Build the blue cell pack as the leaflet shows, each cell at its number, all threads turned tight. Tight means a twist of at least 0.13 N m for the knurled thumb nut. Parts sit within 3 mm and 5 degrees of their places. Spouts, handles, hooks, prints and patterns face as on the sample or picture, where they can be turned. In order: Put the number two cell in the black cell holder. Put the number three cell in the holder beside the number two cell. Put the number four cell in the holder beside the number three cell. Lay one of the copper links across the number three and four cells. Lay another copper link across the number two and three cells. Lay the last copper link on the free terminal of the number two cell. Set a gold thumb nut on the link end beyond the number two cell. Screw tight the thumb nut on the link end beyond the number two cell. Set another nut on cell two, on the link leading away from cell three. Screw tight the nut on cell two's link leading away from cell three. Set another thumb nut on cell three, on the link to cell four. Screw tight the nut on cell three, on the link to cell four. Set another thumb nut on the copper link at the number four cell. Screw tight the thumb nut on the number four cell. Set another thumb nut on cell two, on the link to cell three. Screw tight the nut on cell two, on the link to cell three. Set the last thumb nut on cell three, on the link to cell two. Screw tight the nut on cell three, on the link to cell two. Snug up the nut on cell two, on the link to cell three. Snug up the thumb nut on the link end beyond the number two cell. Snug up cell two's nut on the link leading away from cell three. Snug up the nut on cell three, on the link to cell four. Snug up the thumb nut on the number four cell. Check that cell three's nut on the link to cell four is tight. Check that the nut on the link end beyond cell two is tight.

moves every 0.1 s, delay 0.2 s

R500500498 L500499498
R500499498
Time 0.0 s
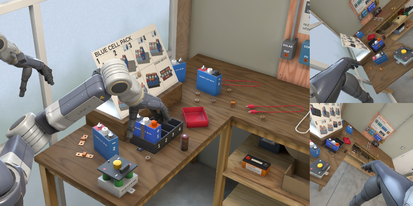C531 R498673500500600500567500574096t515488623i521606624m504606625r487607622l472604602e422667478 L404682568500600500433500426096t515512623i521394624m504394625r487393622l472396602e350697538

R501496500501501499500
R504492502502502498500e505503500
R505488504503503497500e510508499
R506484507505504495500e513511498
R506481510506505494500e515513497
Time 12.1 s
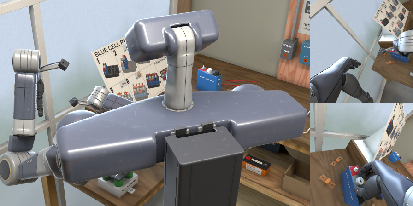C531 R457740591500600500511500599033t515523624i523571625m507571625r490540566l479539560e524698526 L412682542500600500531500405096t515512623i521394624m504394625r487393622l472396602e411697480

Rt500504500i500495500m500495500
Rt500504500i500495500m500495500
Rt500505500i500500499m500500499
Rt499500500i500499500m500499500
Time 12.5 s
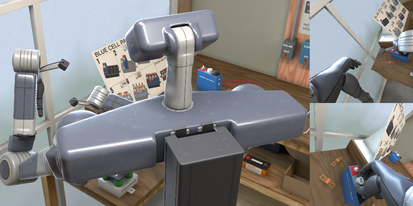C531 R457740591500600500511500599022t515528624i524565626m507565626r490540566l479539560e524698526 L412682542500600500531500405096t515512623i521394624m504394625r487393622l472396602e411697480

Rt501510497i499494499m499494498r500500499l500500499
Rt502520493i498487497m499487495r500500497l500500497
Rt503528488i498483494m499483492l501500497
Rt503527489i498485494r500500497
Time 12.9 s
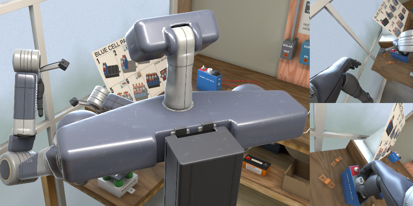C531 R457740591500600500511500599020t515530625i524565626m507565626r490540566l479539560e524698526 L412682542500600500531500405096t515512623i521394624m504394625r487393622l472396602e411697480

Rt503527489i498485495r500500497l501501498
Ri497486495m499485494l501501498
Rr500500497l500500498
Rr500500497l500500498
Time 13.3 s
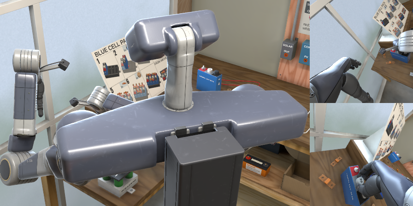C531 R457740591500600500511500599015t515532624i524561625m506563625r490540562l479540556e524698526 L412682542500600500531500405096t515512623i521394624m504394625r487393622l472396602e411697480

hold
Rt504527489r500501497l500501498
R501499499
R501498499
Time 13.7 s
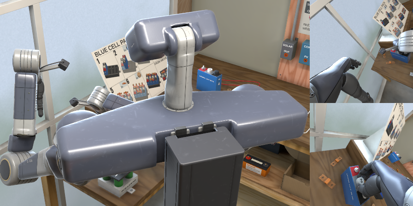C531 R457740591500600500511500599015t514532624i524561625m505563625r490540559l479540554e524698526 L412682542500600500531500405096t515512623i521394624m504394625r487393622l472396602e411697480

R501497500r500501499l500501498
R501495500
R501492499
R501489499r499501499
R501485500
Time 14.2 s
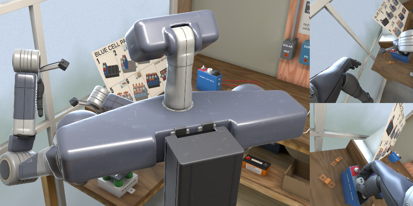C531 R457740591500600500511500599015t515532624i524561625m505563625r490541557l478542551e524698526 L412682542500600500531500405096t515512623i521394624m504394625r487393622l472396602e411697480

R502481499
R502475499
R501470499
R501465499
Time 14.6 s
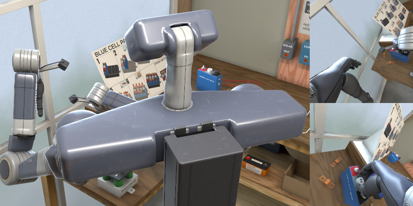C531 R457736591500600500511500599015t515532624i524561625m505562626r490542556l478542551e524697527 L412682542500600500531500405096t515512623i521394624m504394625r487393622l472396602e411697480

R502459499500499500500
R502452499500498500500e497480509
R502447499500498500500e496475510
R502444499500497500500e494473509
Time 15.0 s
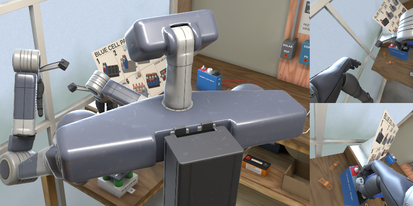C531 R457723591500600500510500600015t515532624i524561625m505562626r490542556l478542551e523693529 L412682542500600500531500405096t515512623i521394624m504394625r487393622l472396602e411697480

R502442499500497500500e494470508
R503442499500497500500
R507443501500497500500
R511445503500497500500
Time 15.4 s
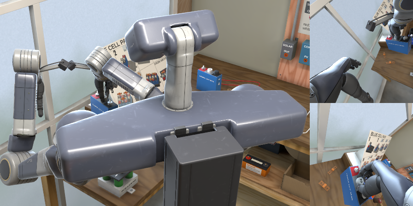C531 R457701591500600500506500600015t515532624i524561625m505562626r490542556l478542551e521682533 L412682542500600500531500405096t515512623i521394624m504394625r487393622l472396602e411697480

R517448507500497500500
R523453511501497500500
R531460514501498500500t502527489i497485494m501485493r500501500
R537468517500497500500
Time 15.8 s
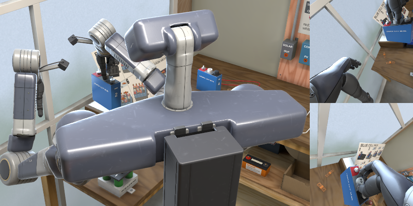C531 R461678593500600499501501600015t515532624i524561625m505562626r490542556l478542551e520670536 L412682542500600500531500405096t515512623i521394624m504394625r487393622l472396602e411697480

R542477520500497500500
R545486523500497500500
R545496523500497500500
R545506522500497500500
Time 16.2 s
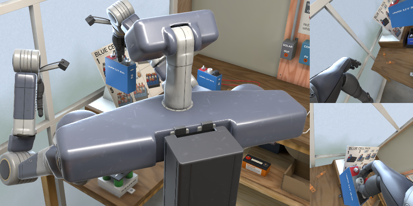C531 R476666601500600500497500600015t515532624i523561625m506563626r490543556l478542551e527664542 L412682542500600500531500405096t515512623i521394624m504394625r487393622l472396602e411697480

R542516520501497500500
R537525518501497500500e529525505
R530533514500497500500e527528501
R523539510500497500500
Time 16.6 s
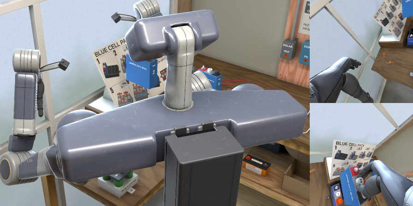C531 R494669611500600500493500600015t515532624i523561625m506563626r490543556l478542551e539670546 L412682542500600500531500405096t515512623i521394624m504394625r487393622l472396602e411697480

R516544507500498500500
R510547504500498500500
R505548501500498500500
R503548499500498500500
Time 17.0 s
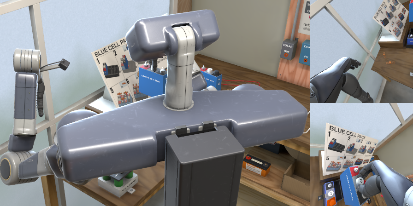C531 R505687617500600500488500599015t514532624i523561625m506563626r490543556l478542551e549684545 L412682542500600500531500405096t515512623i521394624m504394625r487393622l472396602e411697480

R502546498
R501540498
R501532499
R501524499
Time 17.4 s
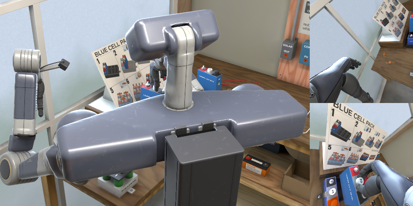C531 R506710618500600499486501599015t514532624i523561625m506563626r490543556l478542551e553698539 L412682542500600500531500405096t515512623i521394624m504394625r487393622l472396602e411697480

R501515498
R501507498
R500500498
R500497498
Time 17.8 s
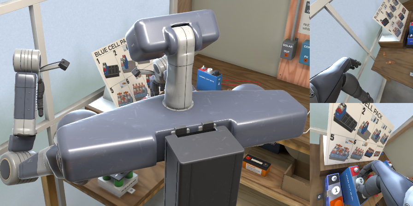C531 R506722618500600499486501599015t514532624i523561625m506563626r490543556l478542551e554704535 L412682542500600500531500405096t515512623i521394624m504394625r487393622l472396602e411697480

hold
hold
R501496499
hold
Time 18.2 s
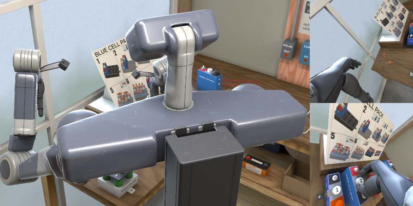C531 R506724618500600500486500599015t514532624i523561625m506563626r490543556l478542551e554704535 L412682542500600500531500405096t515512623i521394624m504394625r487393622l472396602e411697480

hold
hold
hold
hold
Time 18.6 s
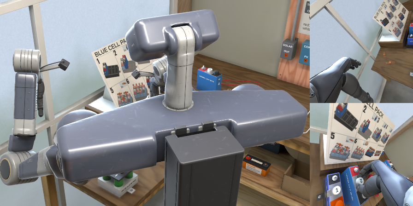C531 R506724618500600500486500599015t514532624i523561625m506563626r490543556l478542551e554704535 L412682542500600500531500405096t515512623i521394624m504394625r487393622l472396602e411697480

R500496497
hold
hold
hold
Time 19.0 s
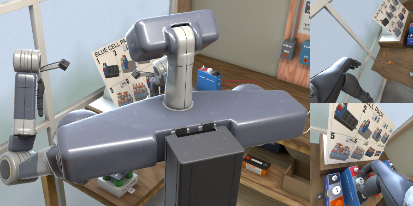C531 R506724618500600500486500599015t514532624i523561625m506563626r490543556l478542551e554704535 L412682542500600500531500405096t515512623i521394624m504394625r487393622l472396602e411697480

hold
R500497498
R499498497
R498499496
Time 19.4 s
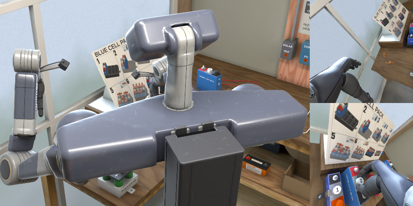C531 R506724618500600500486500599015t514532624i523561625m506563626r490543556l478542551e554704535 L412682542500600500531500405096t515512623i521394624m504394625r487393622l472396602e411697480

R498499495
R498500496
R499501497501501500500
R499501498
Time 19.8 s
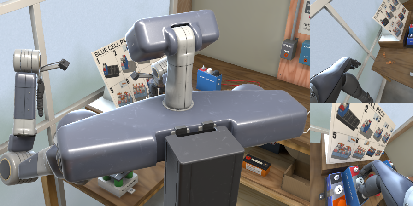C531 R505725617500600500486500599015t514532624i523561625m506563626r490543556l478542551e554705534 L412682542500600500531500405096t515512623i521394624m504394625r487393622l472396602e411697480

R500501498
R501502498
R501502498
R501502498
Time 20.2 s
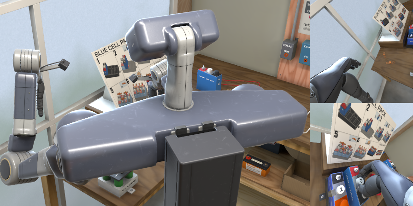C531 R504727616500600500487500599015t514532624i523561625m506563626r490543556l478542551e554706533 L412682542500600500531500405096t515512623i521394624m504394625r487393622l472396602e411697480

R501501499
R501501499
R501502498
R500502498
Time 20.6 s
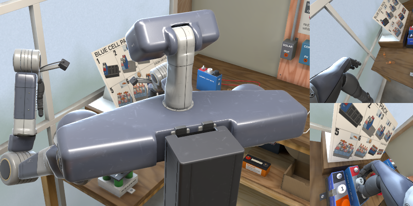C531 R504730616500600500487500599015t515532624i523561625m506563626r490543556l478542551e554707533 L412682542500600500531500405096t515512623i521394624m504394625r487393622l472396602e411697480

R500502498
R501501498
R501502498
R501501499
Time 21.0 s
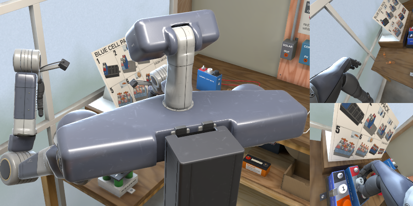C531 R504732616500600500487500599015t515532624i523561625m506563626r490543556l478542551e554708532 L412682542500600500531500405096t515512623i521394624m504394625r487393622l472396602e411697480

R500502498
R500501498t504527489m499484492
R501501498e502499502
R501501499e502498502
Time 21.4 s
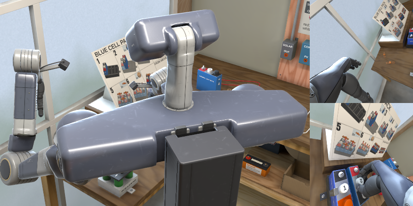C531 R504735616500600500487500599015t515532624i523561625m506563626r490543556l478542551e554709531 L412682542500600500531500405096t515512623i521394624m504394625r487393622l472396602e411697480

R501502499e500499501
R500502498e499499500
R500502498
R501501498
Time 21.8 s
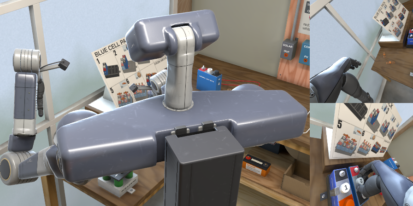C531 R504737616500600500487500599015t515532624i523561625m505562625r490543556l478542551e555709531 L412682542500600500531500405096t515512623i521394624m504394625r487393622l472396602e411697480

R501501498
R501501498499501500500
R501501498
hold
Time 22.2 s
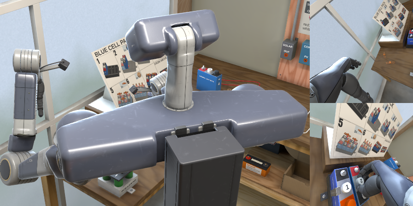C531 R504738616500600501487499599015t515532624i523561625m505562625r490543556l478542551e555710530 L412682542500600500531500405096t515512623i521394624m504394625r487393622l472396602e411697480

R501501498500500500500
hold
R501497499
hold
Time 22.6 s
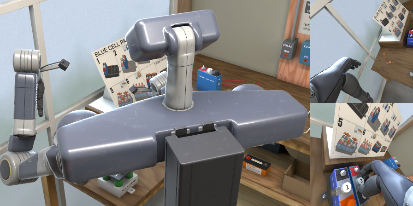C531 R504738616500600500487500599015t515532624i523561625m505562625r490543556l478542551e555710530 L412682542500600500531500405096t515512623i521394624m504394625r487393622l472396602e411697480

hold
hold
R501496499
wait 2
Rt503527489i498486495
hold
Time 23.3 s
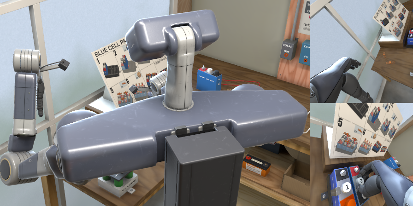C531 R504738616500600500487500599015t514532624i523561625m505562625r490543556l478542551e555710531 L412682542500600500531500405096t515512623i521394624m504394625r487393622l472396602e411697480

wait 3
Rt502526489
R501500498t501513496i499493498m501493497
R501503498t500499500i500501500m500500501
R501504498t500499500i500502500m500502500
Rt500498500i500503500m499503500
Rt500497500i500504500m500504500
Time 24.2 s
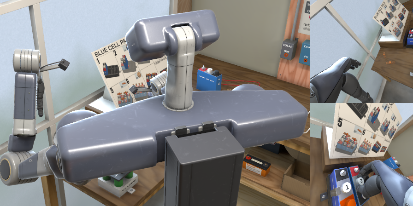C531 R504738616500600501487499599018t514530624i523562625m505563626r490543556l478542551e555710530 L412681541500600500531500405096t515512623i521394624m504394625r487393622l472396602e411697480

Rt501491500i500508500m500508500r500499502l500499502
Rt501490500m501509499r501497504l500499503
Rt501490500m502508499r500498506l501498506
Rt501493500m502505499r500499504l500499504
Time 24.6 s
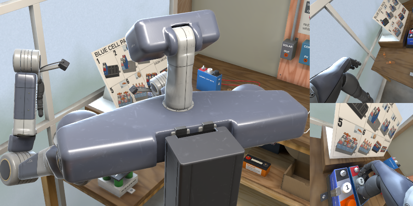C531 R504738616500600501487499599027t514527624i523568625m505569625r490542557l478541552e555710530 L412682542500600500531500405096t515512623i521394624m504394625r487393622l472396602e411697480

Ri501502500m501499500r500500502
Rt500502500i501501500m500500501r500500504l501499504
Rt501514498i500496499m499495499r500500502l501499502
R501500498t502525495i499490498m499491498r500501499l501500499
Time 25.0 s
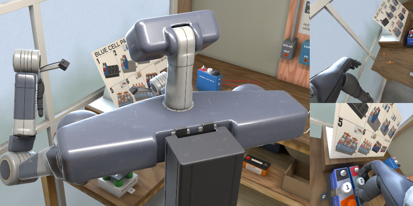C531 R504738616500600501487499599038t515519624i523570625m507574625r490540562l478540556e555710530 L412682541500600500531500405096t515512623i521394624m504394625r487393622l472396602e411697480

R501498498t503530491i498486497m499488496r500500497
R501492499t499492502i500505501m500501501r500500502l500500502
R501485500t498486503i501508502r500500502l500499502
R500474499t498483503i501509501m501505502r500500502
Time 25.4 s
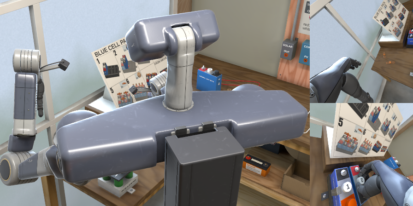C531 R504738616500600500487500599016t516535622i523564624m505567623r490541562l479540556e555710530 L412682542500600500531500405096t515512623i521394624m504394625r487393622l472396602e411697480

R499468496t499492501i501504500m501502501r500500502l500500501
R493460492t500499500i500501500
R485455486t501503500i500499500
R475460479
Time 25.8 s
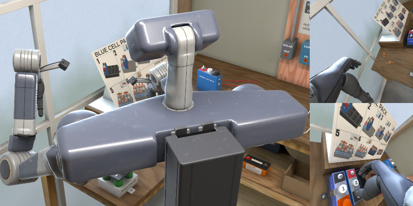C531 R503727615500600500487500599038t514519625i524573625m506572625r490540565l478539559e554707533 L412682542500600500531500405096t515512623i521394624m504394625r487393622l472396602e411697480

R467470471i500499500
R462482465
R462491462
R468499462
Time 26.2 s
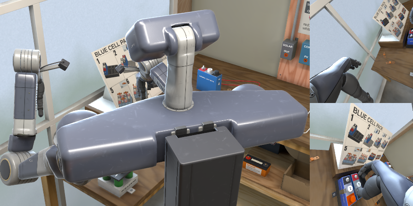C531 R491711605500600500487500599035t515522625i524572625m507572625r490540566l478539560e547701535 L412682542500600500531500405096t515512623i521394624m504394625r487393622l472396602e411697480

R479505463e492507492
R489507470
R497507479
R501504489
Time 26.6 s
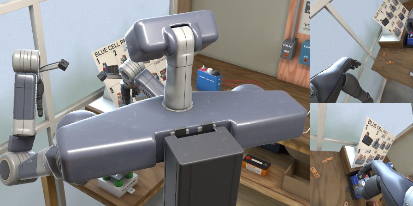C531 R479712589500600501487499599034t515522625i524572625m507572625r490540566l478539560e540703532 L412682541500600500531500405096t515512623i521394624m504394625r487393622l472396602e411697480

R501502496
R501500499
hold
hold
hold
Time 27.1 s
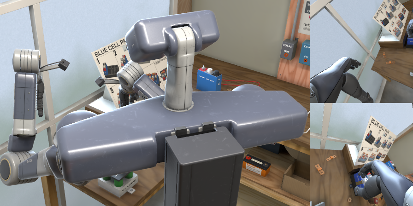C531 R478714585500600500487500599034t515522625i524572625m507572625r490540566l478539560e540706530 L412682542500600500531500405096t515512623i521394624m504394625r487393622l472396602e411697480

hold
R502500500
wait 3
B501497500
B504489500
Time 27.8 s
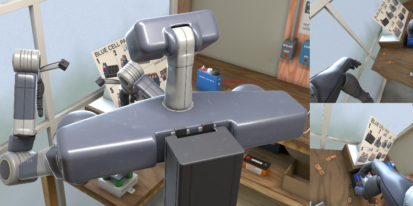C531 R478714585500600500487500599034t515522625i524572625m507572625r490540566l478539560e541706530 L412682542500600500531500405096t515512623i521394624m504394625r487393622l472396602e411697480

B508478500
B512466500
R506500503 B516457500
B518449500
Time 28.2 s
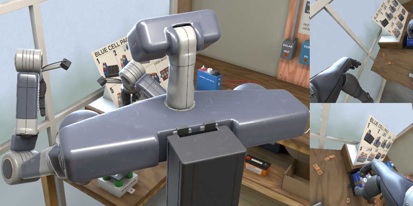C531 R481713588501600501487500599034t515522625i524572625m507572625r490540566l478539560e545706533 L415682544501600500531500405096t515512623i521394624m504394625r487393622l472396602e415697483

B520444501
B521441501
B522439501
B522440500
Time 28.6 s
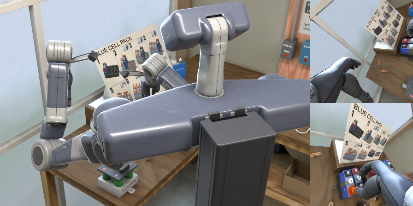C531 R500714603500600500487500599034t515522625i524572625m507572625r490540566l478539560e563706547 L434682559500600500531500405096t515512623i521394624m504394625r487393622l472396602e433697497

B521442500
B519447500
B516454501
B513463500
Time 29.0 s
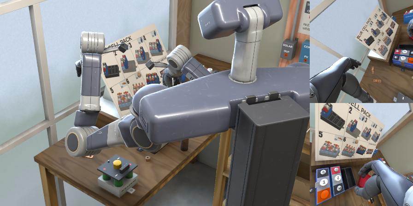C531 R522714620500600500487500599034t515522625i524572625m507572625r490540566l478539560e584706564 L455682576500600500531500405096t515512623i521394624m504394625r487393622l472396602e454697514

B510472500
B506483500
B503493500
B506496494
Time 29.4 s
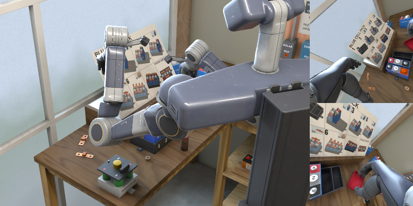C531 R537714631500600500487500599034t515522625i524572625m507572625r490540566l478539560e598706575 L470681587500600500531500405096t515512623i521394624m504394625r487393622l472396602e469697525

B513492485
B522485475
B531479467
B538473459
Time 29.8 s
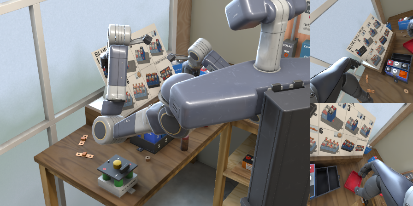C531 R539713633500600501488499599034t515522625i524572625m507572625r490540566l478539560e602706579 L472681589500600500530500405096t515512623i521394624m504394625r487393622l472396602e472697531

B543469452
B547466447
B549465445
B550464444
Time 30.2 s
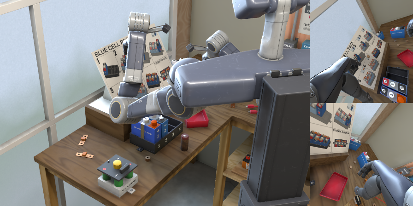C531 R565714658500600500501500600034t515522625i524572625m507572625r490540566l478539560e619706594 L493682623500600500518500402096t515512623i521394624m504394625r487393622l472396602e484697562

B549464444
B548465446
B544468450
B539472456
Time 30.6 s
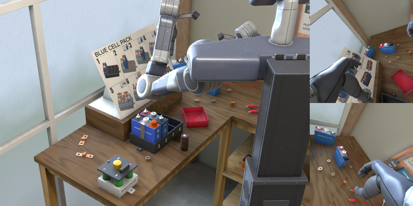C531 R602714683500600500518500598034t515522625i524572625m507572625r490540566l478539560e645706611 L525682661500600500501500400096t515512623i521394624m504394625r487393622l472396602e506697602

B533477463
B525482472
B517488481
B508495491
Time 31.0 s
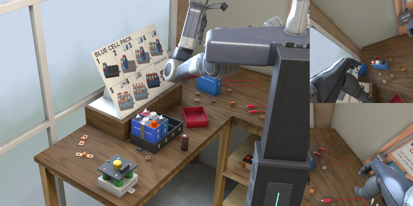C531 R633714697500600500530500595034t515522625i524572625m507572625r490540566l478539560e668706621 L554682685500600500489500401096t515512623i521394624m504394625r487393622l472396602e529697631

hold
hold
Le496498499 B500500500
Le483491496
